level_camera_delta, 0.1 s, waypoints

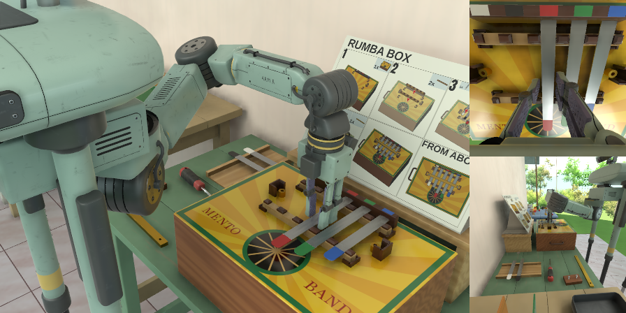R 160 545 735, 1 100 1, 66 0 -75, 29. Base. Camera 737, 0 50 87, 100 0 0

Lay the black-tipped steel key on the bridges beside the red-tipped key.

R497461511499501500500 B500500500
